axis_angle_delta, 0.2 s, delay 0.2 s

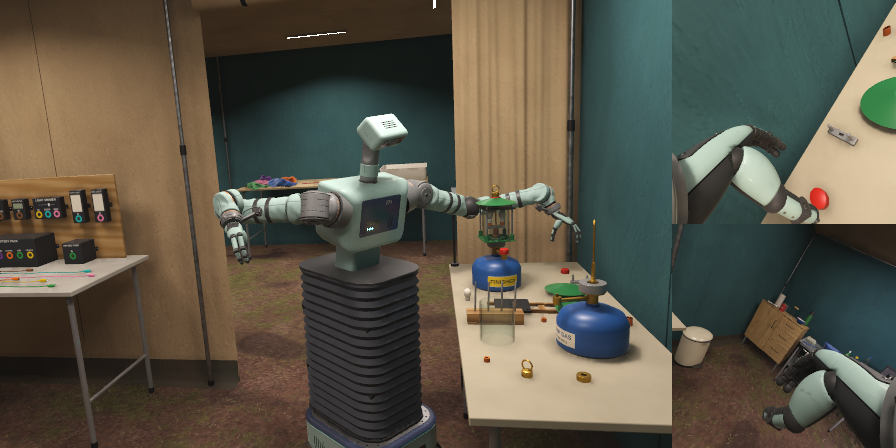R 188 -577 303, 35 5 -93, 75 -61 25, 29, tips 12 18 104, 17 60 105, 4 60 105. L 424 703 142, -1 -11 -99, -93 -38 5, 74, tips 13 4 104, 18 -82 105, 3 -82 105. Base. Camera 1412 -1239 638, -77 62 -18, 63 77 -7

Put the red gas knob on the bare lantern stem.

right position: 0.0 0.0 0.0; gripper: 3.0; thumb: 0.0 0.0 0.0; index: 0.0 0.0 0.0; middle: 0.0 0.0 0.0
left position: -0.5 1.8 -8.5; rotation: 0.99 -0.12 0.07 5.8; gripper: 7.4; thumb: 0.0 0.1 0.0; index: 0.0 0.0 0.0; middle: 0.0 0.0 0.0
base: 0.0 0.0 0.0
